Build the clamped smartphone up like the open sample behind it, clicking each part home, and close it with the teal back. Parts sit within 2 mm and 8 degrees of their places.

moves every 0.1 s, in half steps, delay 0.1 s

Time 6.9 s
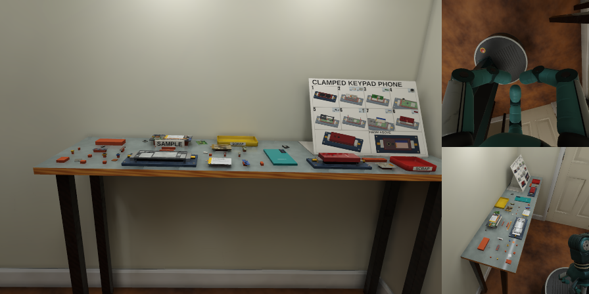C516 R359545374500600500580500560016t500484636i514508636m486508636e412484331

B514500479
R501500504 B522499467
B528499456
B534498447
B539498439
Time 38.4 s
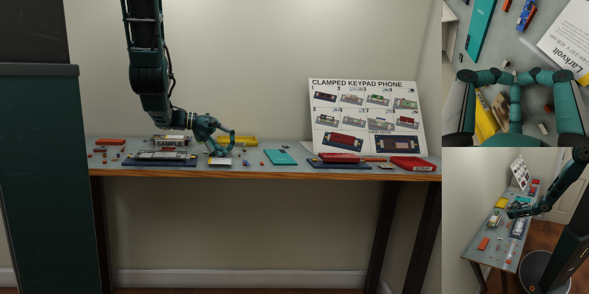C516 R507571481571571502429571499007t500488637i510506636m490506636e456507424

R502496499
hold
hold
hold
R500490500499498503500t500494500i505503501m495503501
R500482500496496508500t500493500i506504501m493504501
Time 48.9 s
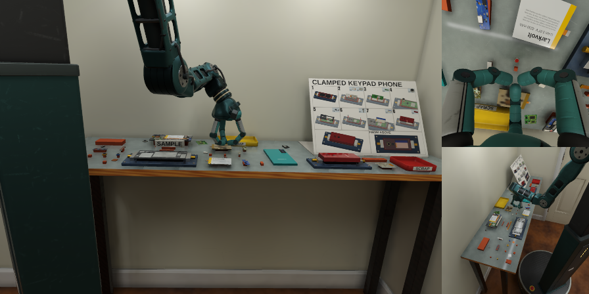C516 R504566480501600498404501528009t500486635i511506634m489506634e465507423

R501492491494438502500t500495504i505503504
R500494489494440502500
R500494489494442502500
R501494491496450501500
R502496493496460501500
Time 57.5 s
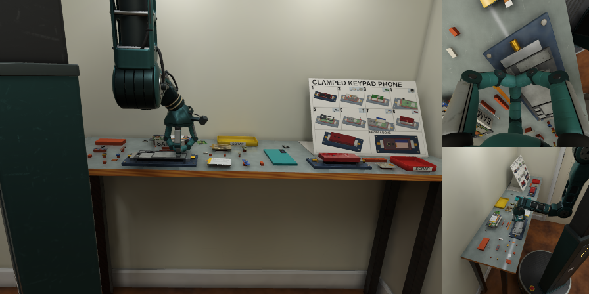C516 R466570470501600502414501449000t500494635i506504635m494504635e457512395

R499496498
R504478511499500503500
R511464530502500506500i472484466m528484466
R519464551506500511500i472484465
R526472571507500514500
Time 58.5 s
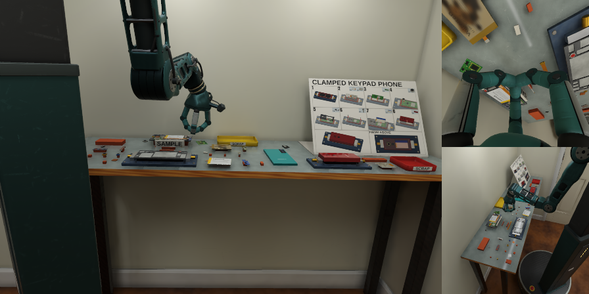C516 R476558498482598509415490448000t500494636i506503636m494503636e460510416

R533474590511500517500t500514487i480489480m520489480
R529478581509500514500t500511490i485491485m515491485
R525482568509500512500t500507493i489494490m511494490
R518486549505500509500t500503497i495497495m505497495
R512490534504500505500t500499499i500500499m500500499
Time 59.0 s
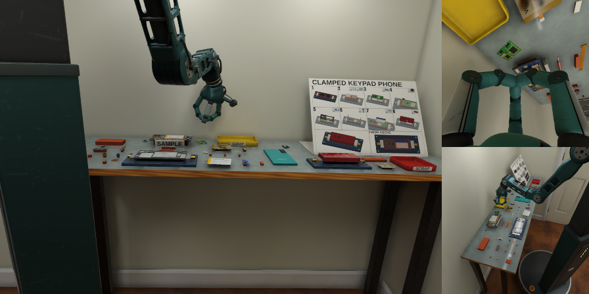C516 R483552519469594516417482447000t500494636i506503636m494503635e468502436

R506494517503500503500t500499499
hold
hold
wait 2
R500502500t500498501i501501501m498501501
R500510500t500501501i499500501m500500501e500510500
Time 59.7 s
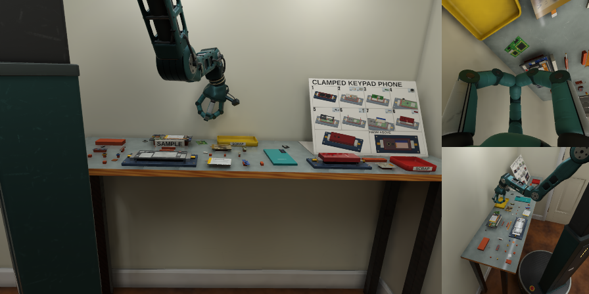C516 R484551522467593518418481446000t500491635i507504636m493504635e470499440

R500526500e500528500
R500542500t500502500i498499500e500542500
R500548500t500502497i496498495m503498496e500546500
R500546500t500506493i490494490m509495491e500544500
R500538500t500503497i496497495m504498496e500542500
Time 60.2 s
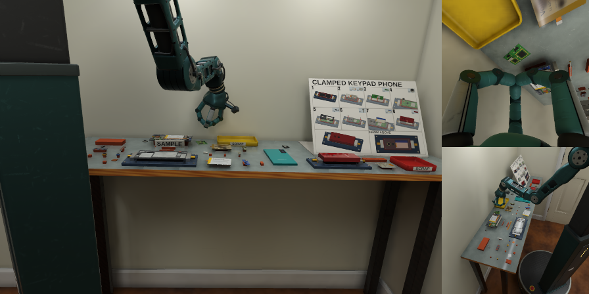C516 R484559522467593518418481446000t500492636i507504637m492504636e470507440

R500524500t500500501i499500500m500500501e500530500
Rt500499501m500500501
hold
Rt500501499
hold
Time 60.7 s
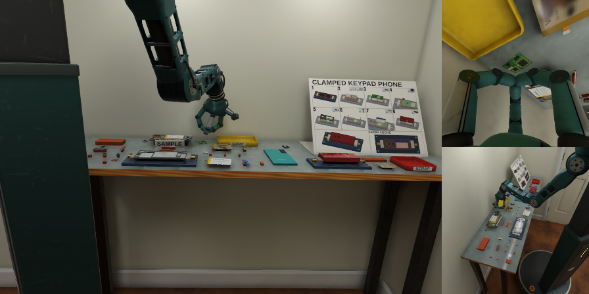C516 R484565522467593518418481446000t500491636i507504636m493504635e470513440

hold
R492516503
R485530505m501499499
R480536509
R482534509
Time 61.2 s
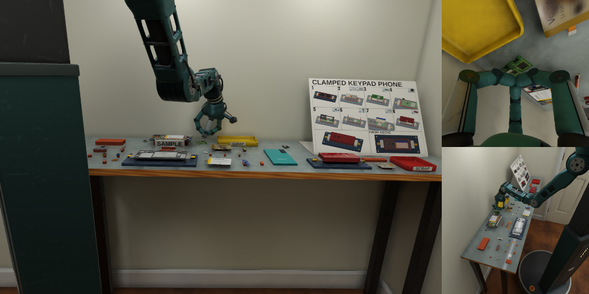C516 R482569523467593518418481446000t500491636i507504636m493504635e469513440

R488526507i498499499
R493518505
R496516501
R500514500
R500510500
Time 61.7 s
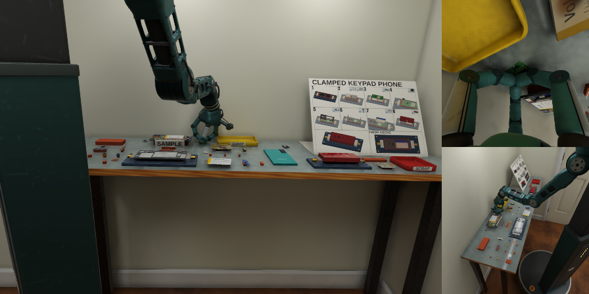C516 R480575525467593518418481446000t500491635i507504636m493504635e468512441

R501506497t500509494i487493489m512493490
R503504490t500518486i478487476m522487478
R505504483t500522480i473485466m526485468
R508504480i474485468m526485469
R508504476
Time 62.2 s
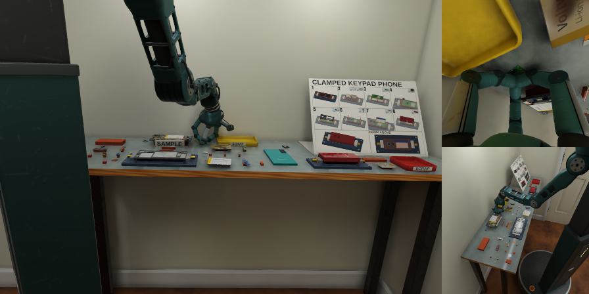C516 R481575523467593518418481446000t500494634i506503635m494504634e468513440

R508504476i473485468m526485469
R508504480
R506504487
Rm527485468
R501498496t500518484i476486473m524486474
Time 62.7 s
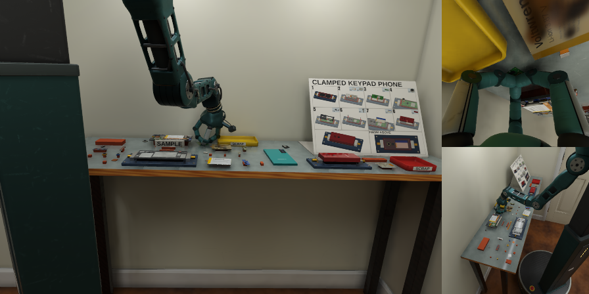C516 R482575519467593518418482446000t500494635i506503635m494504635e468516436

R501492496t500514487i479488478m520488479
R502492499500502500500t500511490i483490483m516491484
Rt500507493i488493488m512493489
Rt500503496i493496493m507496494
Rt500499499i498499498m502499498
R500496500t500497501i501500500m499500500
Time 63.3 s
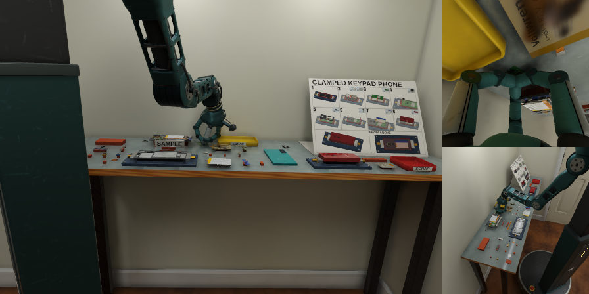C516 R482574518468593518417482447000t500493634i506503635m494504635e468516435

R500480500t500495501i503502500m497502501
R499464498t500492502i507504501m493504502
R498458501496502495500t500491501i510506501m491505501
R497462503490506491500i508505501
R498472507486512484500i504502501
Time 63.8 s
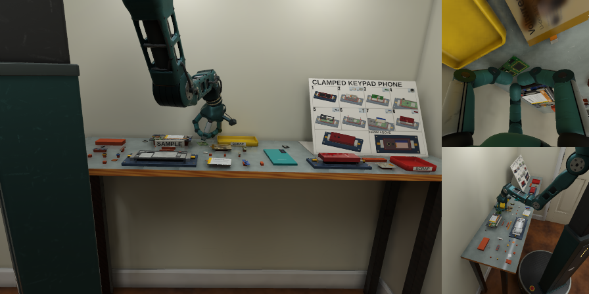C516 R482568518469593517417482448013t500484636i512507636m488507636e468516435

R499486509484516478500
R497492510483518476500m500500501
R497490510482518475500t500501500
R498490507485516476500
R498494505486514480500i499499500m501499500
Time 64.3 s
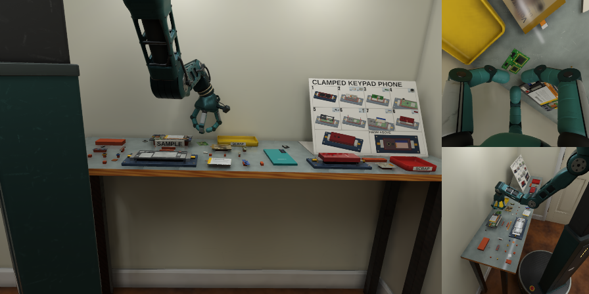C516 R482564520489599506408492462021t500481636i516509637m484509637e463511444

R499506503491510486500
R499514503495506493500t500501500
hold
hold
hold
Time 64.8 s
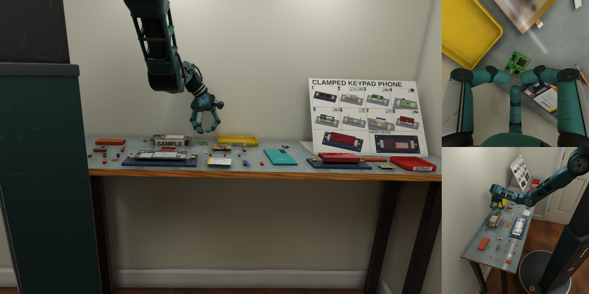C516 R482565521500600499405500470018t500483636i515509637m485509637e461507450

hold
R498514505500498500500
R497528510
R496532512500496500500
R495530510
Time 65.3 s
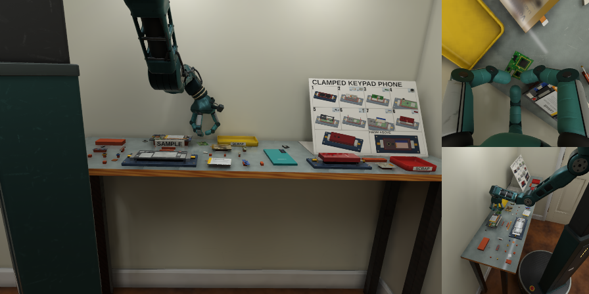C516 R482568522500600499405500469018t500483636i515509637m485509637e461507451

R495526508502498499500
R498522505
R499520503
R500518500
hold
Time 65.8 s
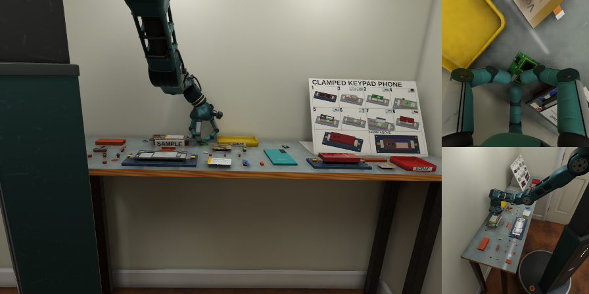C516 R481574523500600500405500468018t500483636i515509637m485509637e460505453

hold
Rt500502501i497498500m503498500
Rt500504501i495497500m505497500
Rt500504500
Rt500505500i495497500m505497500
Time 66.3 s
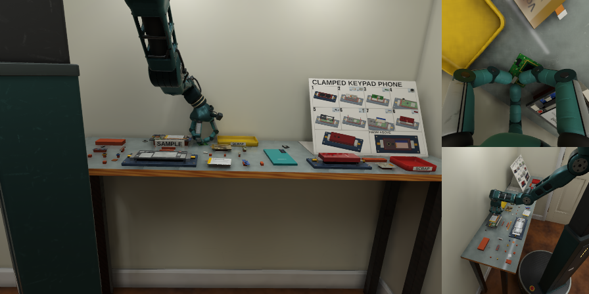C516 R481575523500600500405500468012t500486637i512507637m488507637e460505453

R500502500t500505500i495497500m501500500
Ri500500499
Rt500500499i498499498m502499498
Rt500502497i495497495m505497496
Ri494496495m506497496
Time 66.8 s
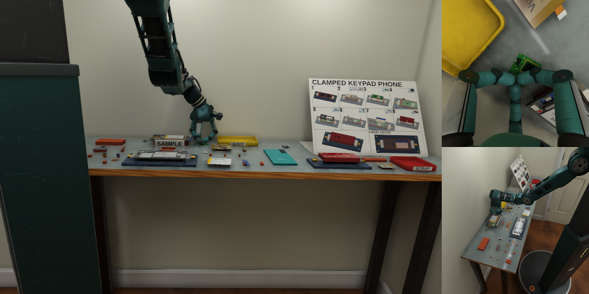C516 R481575523500600500405500468007t500489636i511506637m489506637e460505453

Ri494496496
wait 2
R500498500m506497497
R500488500e500484500
R500472500e499468503
R500456500e500458500
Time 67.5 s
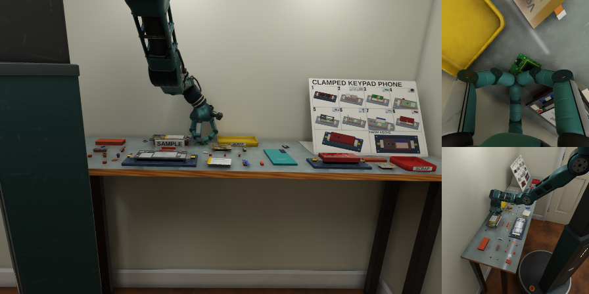C516 R481575523500600500405500468007t500489636i510506637m490506637e460504453

R500446500m506497496e499458498
R500446500t500502499m506497496e499458498
R500454500e500458500
R500460500e500458500
R500462500e500458500
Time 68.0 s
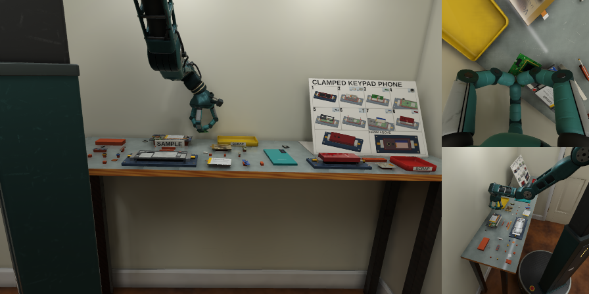C516 R481562523500600500405500468007t500489636i510506637m490506637e460493453

R500458500i495497496m505498496e500458500
R500456500t500501499i495498497m505498497e500458500
R500458500m505498497e500458500
R499460498m505498497e500458500
R500464500m505498497e501456502
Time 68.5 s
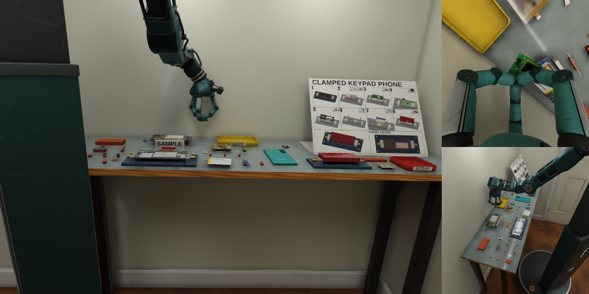C516 R481551524500600500405500468007t500489636i510506637m490506637e460481453

R500476500e499460504
hold
hold
hold
hold
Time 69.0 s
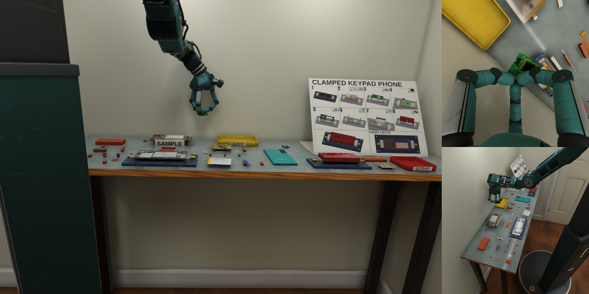C516 R481546523500600500405500468007t500489636i510506637m490506637e460474453

hold
R490504484
R479508465500504500500
R464514443500508500500
R454518432500510500500
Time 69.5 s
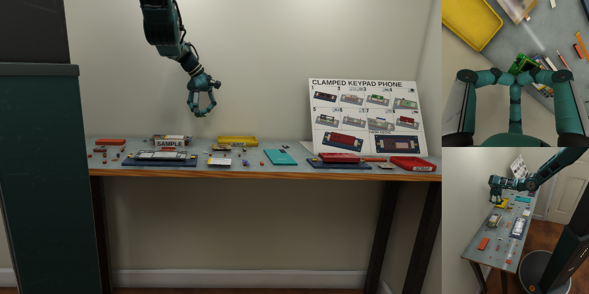C516 R479546520500600500405500469007t500489636i510506637m490506637e459477449

R445524418498512501500
R440524411498514501500t500502499i495497496m505498496
R439526407500514500500m506498496
R439526409500514500500m506498496
R441526409498514501500m506498496
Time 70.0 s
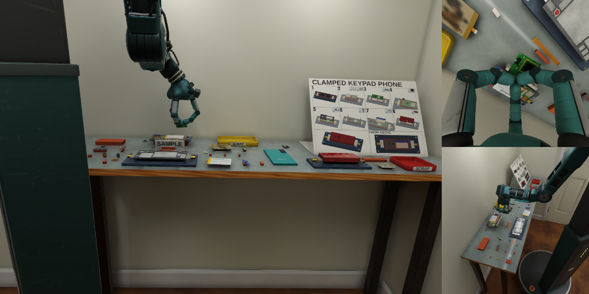C516 R463553496501600501402501481007t500489636i510506637m490506637e453489429

R441526409498514501500m506498496
R439526409498514501500i494496496m506498496
R441524413498512501500
R448522423499510503500
R458520437499510503500
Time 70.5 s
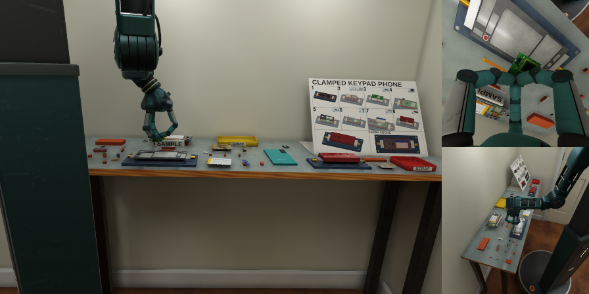C516 R447560472501600500400501493007t500489636i510506637m490506637e452494411

R472520459
R486520480498504501500
R493514492
hold
hold
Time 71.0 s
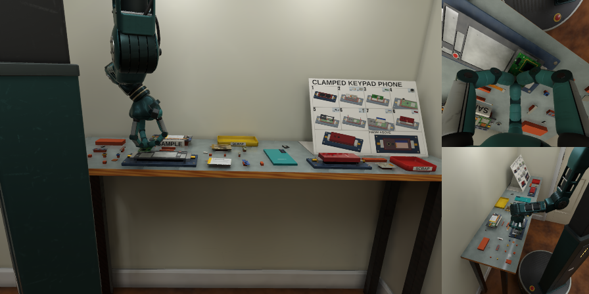C516 R441564464500600500400500498007t500489636i510506637m490506637e452494406

hold
R500510500
R501520502
R501520502
R501516502
R500512500
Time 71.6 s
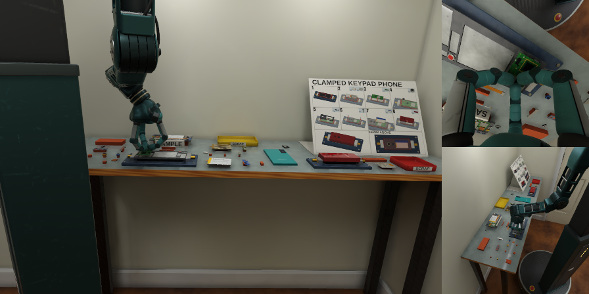C516 R441567464500600499400500498007t500489636i510506637m490506637e452494407

R500510500i496497497m504498497
R499506498t500501500i499499499m502499499
Rt500499500i501500500m499500500
Ri501501500m499501500
R500500500t500497500i502501500m498501500
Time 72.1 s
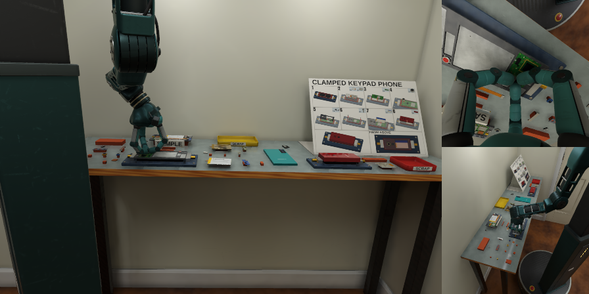C516 R441569464500600500400500498007t500489637i510506637m490506637e452494407

Rt500496500i504502500m496502500
hold
hold
hold
Rm500500499
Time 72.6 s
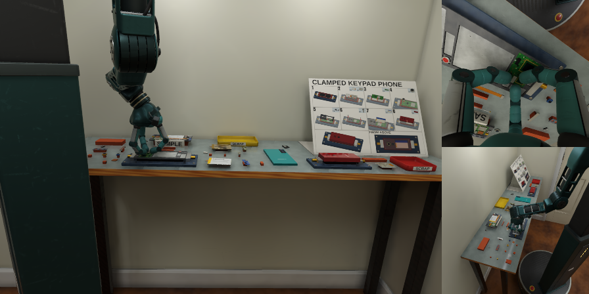C516 R441569465500600499400500498016t500484636i514508637m486508637e452494407

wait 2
R500492500
R499484498t500503500i497498499m502499500
R498490490t500502498i496498497m503498498
R496500484t500508494i488493491m511494492
R495504481t500499500i499500500m501500500
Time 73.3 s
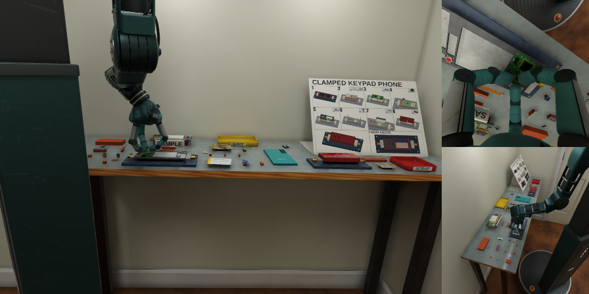C516 R441568463500600499400500498010t500486635i511506635m488507635e452494406

R495504481t500505498i494496496m506496496
R499510485t500498504i503502504m498501504
R500516494t500502500i497498499m503498499
R499520498t500498503i503502503m498501503
R500520500m498501502
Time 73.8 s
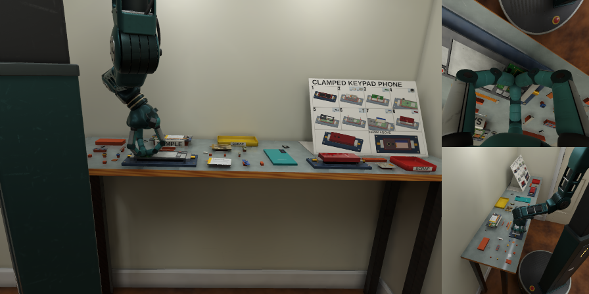C516 R441570460500600499400500498003t500489635i508504634m492505634e453495404

R499522498
R499526498501500502500t500497503i504502503m496502503
R499528498t500497504m496502504
Rt500496504m497502504
Rt500500502i499499501m501499501
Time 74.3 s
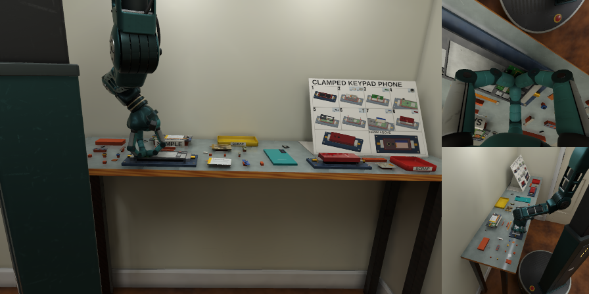C516 R441571460500600501400500498003t500489633i508505633m492505633e453494404

Rt500504499i494496497m506496497
R499522498t500508497i489494493m511494493
R499508498t500508497i488493493m512493493
R497490499497498499500t500506498i490494494m510494494
R489474498497488499500t500505498i491495495m509495495
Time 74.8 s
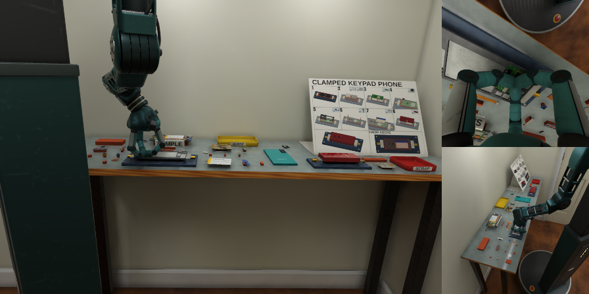C516 R441571460500600500400500498000t500492633i507504632m493504633e453495404

R478464499500478500500t500504498i493496496m507496495
R466474500500464500500t500499499i498499498m502499497
R455488499500452500500t500490502i507504501m493504501
R445496501500442500500t500484504i514508503m486508503
R441498502500438500500t500486503i514508504
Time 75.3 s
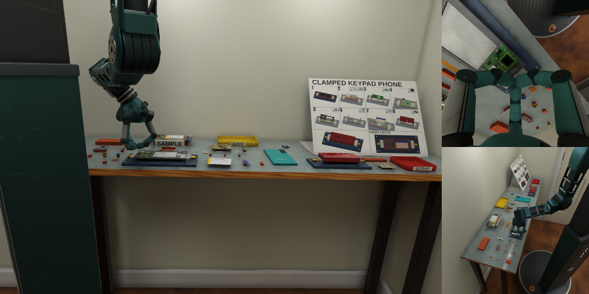C516 R433565460500600500404500472002t500490634i507504633m492504633e453495402

R439496503501436502500m491505502
R439496501501436502500
R440496499501436502500m498501500
R441496500500436500500
R441496500500436500500
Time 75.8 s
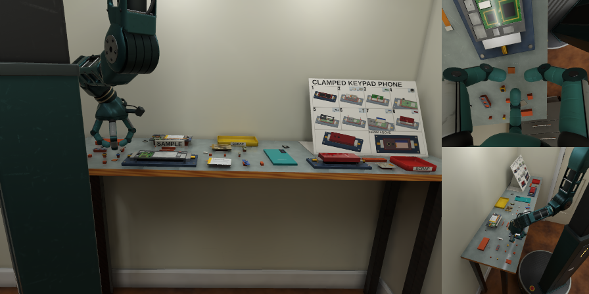C516 R416564460500600500440500420032t500476637i521512637m479512636e452495402

R439496501501436502500
R439496501499436503500
R439494503499436503500
R441496502501438502500
R442496500501440502500
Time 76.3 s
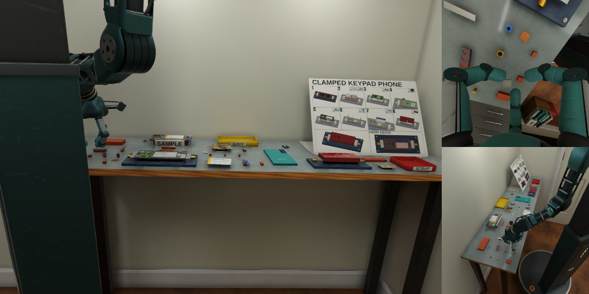C516 R399563461500600500496500400032t500476637i521512637m479512636e450494403

R449496500500446500500
R460498502500456500500
R475508501501472502500
R487514500501486502500
R496510499500494500500
